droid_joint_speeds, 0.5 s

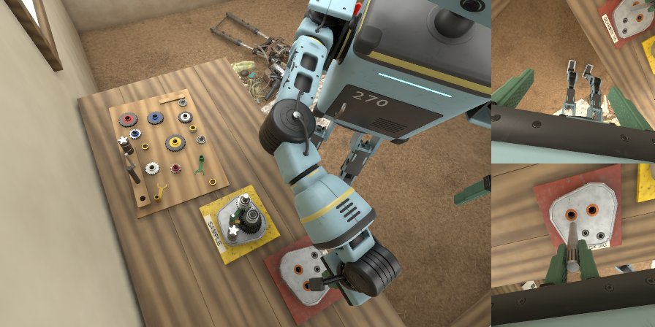R joints 109 4 -100 60 -86 80 97, 576 -13 927, 0 0 -100, -67 -74 0, 17. L joints 120 40 -66 113 110 -114 79, 395 177 1181, 0 0 -100, 0 -100 0, 110. Torso joints 459. Base. Camera 724 -252 1624, -47 -9 -88, -34 93 9

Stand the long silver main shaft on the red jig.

[-0.02, 0.00, 0.00, -0.09, 0.00, 0.00, -0.10, 1.00, 0.00, 0.00, 0.00, 0.00, 0.00, 0.00, 0.00, 0.00, 0.000, 0.000, 0.000, 0.000]
